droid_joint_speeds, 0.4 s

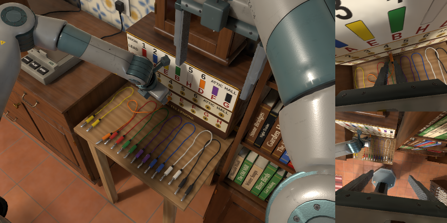R joints 143 13 -104 66 -42 110 -128, 529 -61 549, 0 0 -100, 6 -100 0, 128. L joints 111 36 -121 104 -104 59 70, 714 214 99, 43 2 -90, -4 -100 -5, 20. Torso joints 522. Base. Camera 183 -230 917, 48 37 -79, 64 -77 3

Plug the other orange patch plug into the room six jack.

[0.00, 0.00, 0.00, 0.00, 0.00, 0.00, 0.00, 0.00, 0.08, 0.07, 0.01, 0.04, 0.51, 0.20, -1.82, 0.84, 0.002, -0.001, 0.000, 0.001]
